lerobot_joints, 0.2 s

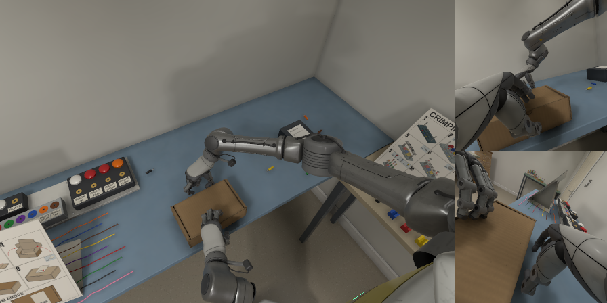R joints 58 18 -60 55 99 -59 -54, 663 9 43, -17 8 -98, 7 100 7, 27, tips 15 21 122, 17 81 123, 7 47 80, -11 43 71. L joints -11 11 -40 110 -25 -27 56, 489 12 80, 40 -51 -77, -88 2 -47, 53, tips 13 -16 134, 25 -85 135, 6 -86 135, -12 -89 131. Torso joints 892. Base. Camera 194 191 927, 52 -33 -79, -53 -85 2
{"right_j1.pos": 57.6, "right_j2.pos": 18.4, "right_j3.pos": -60.1, "right_j4.pos": 55.1, "right_j5.pos": 99.0, "right_j6.pos": -59.0, "right_j7.pos": -54.2, "right_grip.pos": 26, "right_thumb_x.pos": 14.8, "right_thumb_y.pos": 20.7, "right_thumb_z.pos": 122.4, "right_index_x.pos": 16.7, "right_index_y.pos": 80.6, "right_index_z.pos": 123.4, "right_middle_x.pos": 6.8, "right_middle_y.pos": 46.8, "right_middle_z.pos": 80.2, "right_ring_x.pos": -10.9, "right_ring_y.pos": 43.3, "right_ring_z.pos": 71.3, "left_j1.pos": -10.8, "left_j2.pos": 10.8, "left_j3.pos": -40.4, "left_j4.pos": 110.0, "left_j5.pos": -24.8, "left_j6.pos": -26.9, "left_j7.pos": 55.6, "left_grip.pos": 51, "left_thumb_x.pos": 13.0, "left_thumb_y.pos": -16.2, "left_thumb_z.pos": 133.6, "left_index_x.pos": 24.5, "left_index_y.pos": -84.9, "left_index_z.pos": 135.0, "left_middle_x.pos": 6.2, "left_middle_y.pos": -86.1, "left_middle_z.pos": 135.0, "left_ring_x.pos": -11.9, "left_ring_y.pos": -88.8, "left_ring_z.pos": 131.2, "t1.pos": 892.1, "forward.pos": 0.0, "left.pos": 0.0, "turn_left.pos": 0.0}

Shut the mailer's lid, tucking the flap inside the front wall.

{"right_j1.pos": 59.0, "right_j2.pos": 19.1, "right_j3.pos": -59.3, "right_j4.pos": 53.9, "right_j5.pos": 100.4, "right_j6.pos": -60.8, "right_j7.pos": -55.1, "right_grip.pos": 26, "right_thumb_x.pos": 14.8, "right_thumb_y.pos": 20.7, "right_thumb_z.pos": 122.5, "right_index_x.pos": 16.4, "right_index_y.pos": 81.0, "right_index_z.pos": 123.3, "right_middle_x.pos": 6.8, "right_middle_y.pos": 46.8, "right_middle_z.pos": 80.3, "right_ring_x.pos": -10.9, "right_ring_y.pos": 43.2, "right_ring_z.pos": 70.9, "left_j1.pos": -5.9, "left_j2.pos": 15.8, "left_j3.pos": -43.3, "left_j4.pos": 114.2, "left_j5.pos": -19.8, "left_j6.pos": -32.8, "left_j7.pos": 54.8, "left_grip.pos": 46, "left_thumb_x.pos": 13.5, "left_thumb_y.pos": -20.2, "left_thumb_z.pos": 133.6, "left_index_x.pos": 24.5, "left_index_y.pos": -80.4, "left_index_z.pos": 135.0, "left_middle_x.pos": 6.2, "left_middle_y.pos": -81.6, "left_middle_z.pos": 134.9, "left_ring_x.pos": -12.1, "left_ring_y.pos": -87.7, "left_ring_z.pos": 131.2, "t1.pos": 892.3, "forward.pos": 0.0, "left.pos": 0.0, "turn_left.pos": 0.0}
